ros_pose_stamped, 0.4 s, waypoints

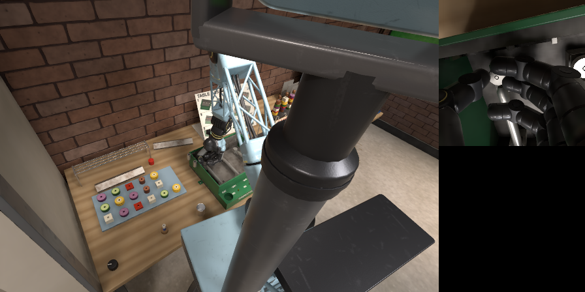R 616 -67 52, 1 18 -98, -7 -98 -18, 16, tips 0 -43 177, 30 -15 154, 0 -3 168, -30 -19 145. Base. Camera -126 310 947, 63 -37 -68, -43 -90 9
pose: {position: {x: 0.6159, y: -0.0667, z: 0.0523}, orientation: {x: -0.995, y: 0.036, z: -0.003, w: 0.092}}
gripper: {position: 0.0165}
thumb: {thumb_x: 0.0000, thumb_y: -0.0426, thumb_z: 0.1773}
index: {index_x: 0.0303, index_y: -0.0151, index_z: 0.1535}
middle: {middle_x: 0.0000, middle_y: -0.0029, middle_z: 0.1677}
ring: {ring_x: -0.0303, ring_y: -0.0194, ring_z: 0.1450}
base: {forward: 0.0000, left: 0.0000, turn_left: 0.000}

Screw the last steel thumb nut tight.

pose: {position: {x: 0.6136, y: -0.0577, z: 0.0492}, orientation: {x: -0.987, y: 0.133, z: -0.011, w: 0.090}}
gripper: {position: 0.0020}
thumb: {thumb_x: 0.0000, thumb_y: -0.0258, thumb_z: 0.1747}
index: {index_x: 0.0303, index_y: -0.0147, index_z: 0.1538}
middle: {middle_x: 0.0000, middle_y: -0.0171, middle_z: 0.1584}
ring: {ring_x: -0.0303, ring_y: -0.0195, ring_z: 0.1458}
base: {forward: 0.0000, left: 0.0000, turn_left: -0.001}
